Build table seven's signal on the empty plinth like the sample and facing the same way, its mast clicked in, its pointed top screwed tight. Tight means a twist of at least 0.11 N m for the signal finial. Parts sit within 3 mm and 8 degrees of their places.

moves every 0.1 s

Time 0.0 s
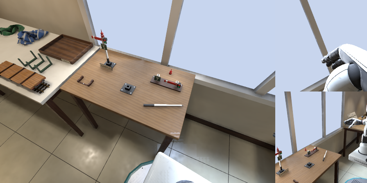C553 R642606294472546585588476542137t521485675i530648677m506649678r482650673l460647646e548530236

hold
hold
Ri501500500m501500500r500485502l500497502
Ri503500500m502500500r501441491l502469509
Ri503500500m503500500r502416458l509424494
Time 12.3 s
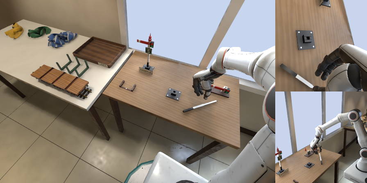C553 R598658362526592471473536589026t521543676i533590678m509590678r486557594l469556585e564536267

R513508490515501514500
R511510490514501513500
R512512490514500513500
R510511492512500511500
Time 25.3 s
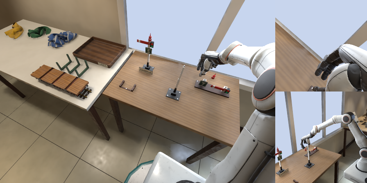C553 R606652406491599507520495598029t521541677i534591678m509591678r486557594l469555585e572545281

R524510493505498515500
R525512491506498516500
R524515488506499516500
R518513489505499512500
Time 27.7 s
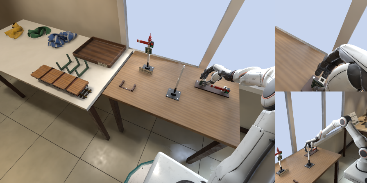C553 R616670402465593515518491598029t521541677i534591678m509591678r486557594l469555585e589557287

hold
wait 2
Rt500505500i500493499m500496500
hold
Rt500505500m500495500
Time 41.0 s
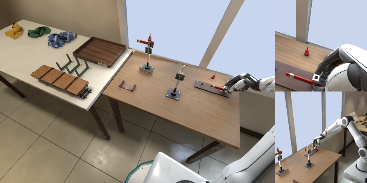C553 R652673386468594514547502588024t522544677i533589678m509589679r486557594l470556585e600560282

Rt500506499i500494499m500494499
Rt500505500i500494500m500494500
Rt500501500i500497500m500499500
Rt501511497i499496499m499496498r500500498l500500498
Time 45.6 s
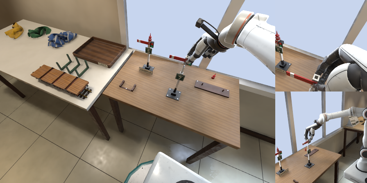C553 R567606381468594514544502590015t522549676i533585678m508584678r485561579l469559572e554530240

R501509498502499500500
R500509499
R500509499
R500508499t501527490m500487494
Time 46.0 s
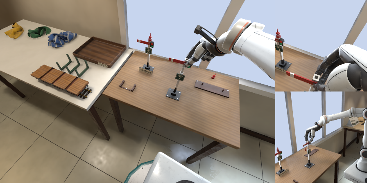C553 R567611381468593516542500591015t522549676i533585678m508584678r485561579l469559572e554530240

R500506499
R500504499
hold
hold
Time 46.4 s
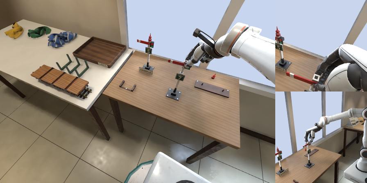C553 R567613381468593516542500591015t521548676i533584678m509584678r485561579l469559572e554530241

hold
R500501498
R500504498500501500500
R500509499500502500500
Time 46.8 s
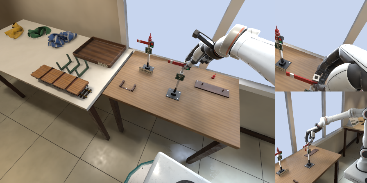C553 R567614381468593516543500590015t521548676i533584678m509584678r485561579l469559572e554530241

R501512499500502500500
R501514499500503500500
R500513498
R500510498
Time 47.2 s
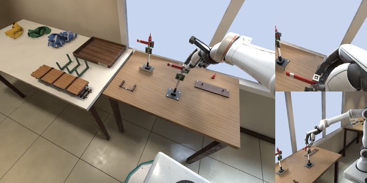C553 R567621380468593517546500589015t521548676i533584678m509584678r485561579l469559572e554530242

R500508499500501500500
R501505499
R501503499
hold
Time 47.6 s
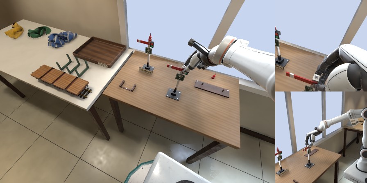C553 R567623381469593517547500588015t521548676i533584678m509584678r485561579l469559572e554530243

hold
Rt501521493i498488496m499490496
R500499499t500507498i499496499m500497499
R500498499t500499500i500501500m500501500
R500496499t500499500i500501500m500501500
R500490499t500499500i500502500m500502500
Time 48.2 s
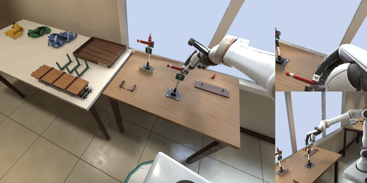C553 R567622381469593517547500588019t521546677i534586678m509586678r485561579l469559572e554530242

R501483499t500498500i500502500m500502500
R502476502t500497500i500503500m500503500
R504475506500498499500
R514478512500497498500t500499500m500502500r500500504l500500503
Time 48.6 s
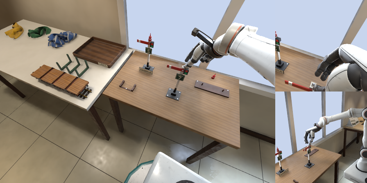C553 R568612383469594516545499589025t521543677i533589678m509589678r485561580l469559572e554530241

R525485519500496498500r500496508l501497507
R538495524500494497500r500498505l501498505
R547504527500493495500r500498508l501498507
R552511526500493495500r500499507l501499506
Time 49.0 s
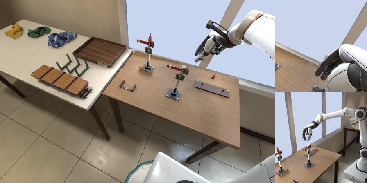C553 R586612394474596513537498593025t521543677i534589678m509589678r486558589l469557581e559532255

R553516525501492494500l501498504
R553520524501491493500l501500502
R553523524501491493500r500500501l501500501
R551526522502491493500
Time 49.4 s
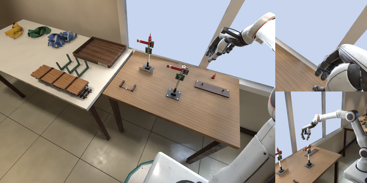C553 R609621405481598509522495597025t521543677i534589678m509589678r486557593l470556584e571540272

R550529521502491493500
R547532520501492493500
R546536520501492493500
R544541518502491493500
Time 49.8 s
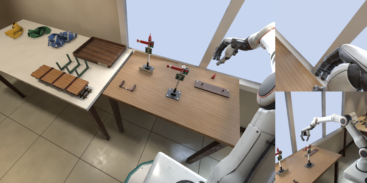C553 R629636414490599507508494600025t521543677i534589678m509589678r486557593l470556584e584554287

R540544516502492493500
R534547514501493494500
R526547512501494495500
R518543507502495496500
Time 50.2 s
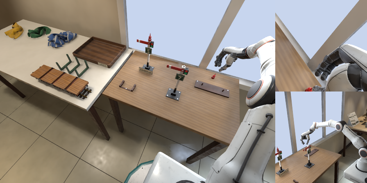C553 R643656420496600506496494600025t521543677i534589678m509589678r486557593l470556584e595572297

R511536504502497497500
R505523502501498497500
R501512500501499498500
R500505499
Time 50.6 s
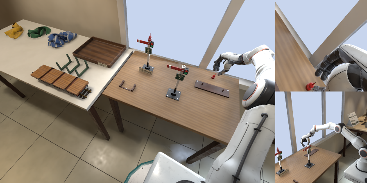C553 R645666421499600507493493600025t521543677i534589678m509589678r486557593l470556584e597579300

hold
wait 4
R499499499
hold
R499498499
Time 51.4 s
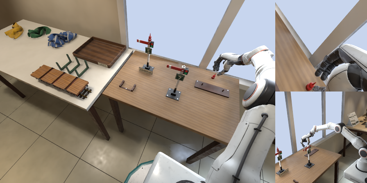C553 R645666421499600507493493600025t521543677i534589678m509589678r486557593l470556584e597579300

hold
R499499499
hold
R500501499
R500503499
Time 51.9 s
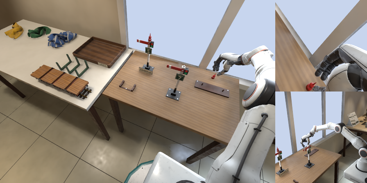C553 R645666421499600507493493600025t521543677i534589678m509589678r486557593l470556584e597579300

R500508499
R500513499
R499516499
R499518499
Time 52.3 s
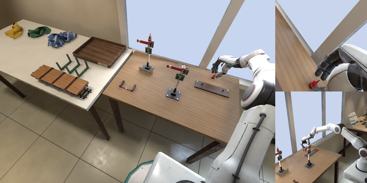C553 R645673421499600507493493600025t521543677i534589678m509589678r486557593l470556584e598581301

R500517499
R500513499
R500507499
R500504499
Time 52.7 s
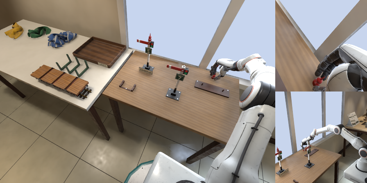C553 R645678421499600507493493600025t521543677i534589678m509589678r486557593l470556584e598583302

R500502499
hold
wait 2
Rt500506500i500494500m499494500
Rt500510500
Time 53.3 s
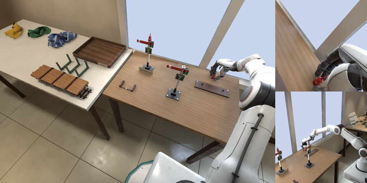C553 R645679421499600507493493600025t521543677i534589678m509589678r486557593l470556584e598584302

Rt500505500i500494500m500494500
Rt500505500i500494500m500494500
Rt501504499i500497499m500497499
Rt501506498i499497498m500498498r500500498l500500498
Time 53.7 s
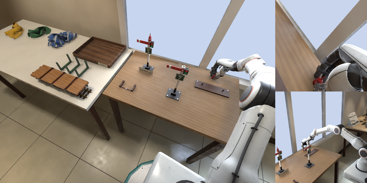C553 R645679421499600507493493600011t521550677i534582679m509581679r486557593l470556584e598584302

R500498499t501509497i499495498m500496498r500500496l500500496
R500496499r500500496
R499491499500499500500r500501496l501501497
R498485498500498500500t501509498r500501497l501501498
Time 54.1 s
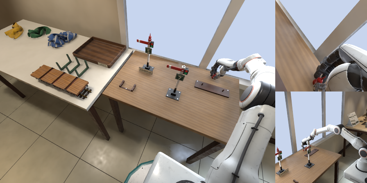C553 R645678421499600507493493599009t521551676i534582678m509581678r486557589l470556581e598583301

R495477497500496500500t501510498i499495499r500501497l500501498
R490469494500492500500t501511497i499494498m500495498r500501497l500501498
R482461491500487500500
R474457487500483500500t501512496i498493497r500501497l501501497
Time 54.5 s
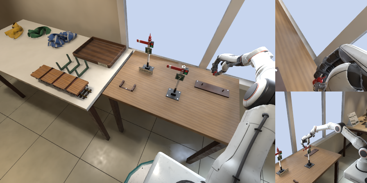C553 R640665419499600507481492598008t521552677i534581678m509581678r486559585l469558578e597577299

R468454484500479501500t501513496i498493498m499494497r500501497
R464454482499476501500t501514496m499493497r500501496l500501497
R463457482498475501500l500501497
R461459482498474501500t502513496m500494497r499501497
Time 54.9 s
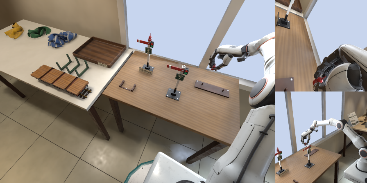C553 R628648413498600508454492588008t521552677i534582678m509581678r486560582l469559574e593568295

R461461481498474502500t502512497r499502498
R462464481498475502500t502511497m500495498
R461466481498474502500t501510497i499494498
R460466481498474502500t501509497
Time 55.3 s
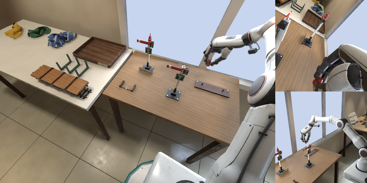C553 R609630404496600506421493560008t521552677i534582678m509581678r485561580l469559573e589565295

R459466480498474501500i499495498m500496498r500500499
R458468480498474501500t501508497
R455469479497475501500
R452470477497475501500t502511497i499494498m500495498
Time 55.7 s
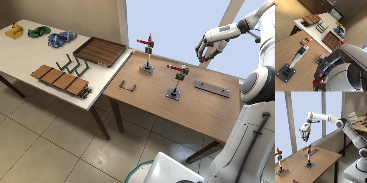C553 R594618397495600505405493530008t521552676i534581678m509581678r486561580l469559573e583562296

R450472476497476502500t502514496i499493498m499494498
R451478476497478502500t502516495i498492497m499493497
R457488479497482501500
R466498483498486501500t502514496m500494497
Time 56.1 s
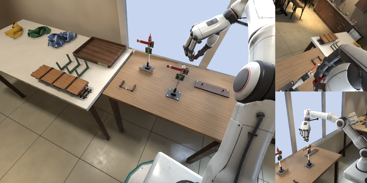C553 R571607386494600501400494494007t521552676i534581678m508580678r486561580l469559573e574557295

R477506488498490501500t502513496i498493498
R487508492498494501500
R494507496498497501500
hold
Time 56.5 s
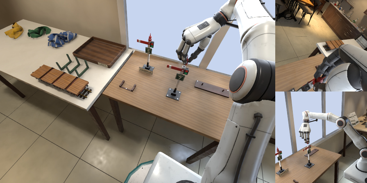C553 R564610383493600499402493484008t521552676i534582678m509581678r486561580l469559573e571555294

R500500498
Rt502512497m500495498
Ri499493498
hold
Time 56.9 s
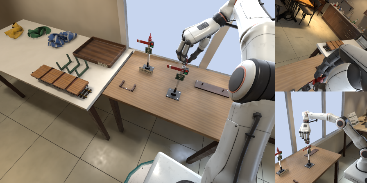C553 R564610382493600499402493484008t521552677i534582678m509581678r486561580l469559573e571556295

Rt501511497
R501499498t501509497i499494498m500496498
Rt501508497
Rt501507498i499495498m500497498
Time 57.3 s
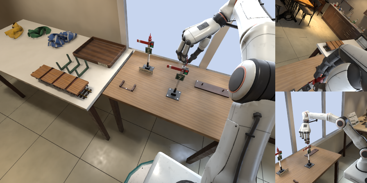C553 R564610382493600499402493484008t521552677i534581678m509581678r486561580l469559573e571556295

Rt501507498r500500501
Rt501509497i498495498m500496498
Rt502512497i498494498m500495498r500501500
R501501498502500500500t502512496i498493498
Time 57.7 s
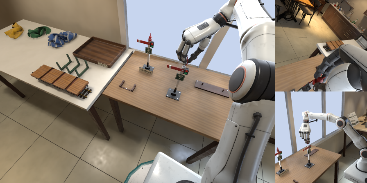C553 R564610382493600499402493484008t521552676i534581678m509581678r486561580l469559573e571556295

R500503498503500501500t502513496m500494498
R500502497
R501501498t502512497r500500499
R501502498500502500500t502511497
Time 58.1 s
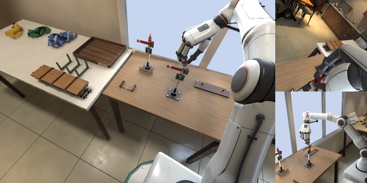C553 R564611382492600501402492484008t521552676i534581678m509581678r486561580l469559573e571554293

R500502498500505500500m499495498
R500500498500510500500t501510497i499494498m499496498
R500500498501516500500t501509497
R500500497501522500500t501508498m500497498
